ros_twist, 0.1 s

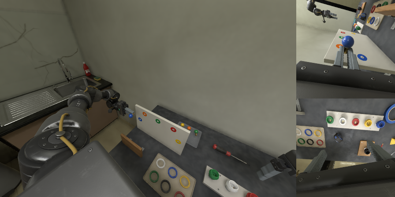R 440 -199 329, 0 0 -100, 36 -93 0, 110. L 430 463 197, 11 -99 0, 0 0 -100, 11. Base. Head 40 36. Camera 117 57 695, 62 52 -59, 64 -77 0

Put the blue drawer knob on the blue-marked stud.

right_twist: {linear: {x: 0.000, y: 0.000, z: 0.000}, angular: {x: 0.00, y: 0.00, z: 0.00}}
right_gripper: {position: 0.110}
left_twist: {linear: {x: 0.000, y: -0.021, z: -0.057}, angular: {x: 0.00, y: 0.00, z: 0.00}}
left_gripper: {position: 0.000}
cmd_vel: {linear: {x: 0.000, y: 0.000}, angular: {z: 0.00}}
head: {pan: 0.00, tilt: 0.00}
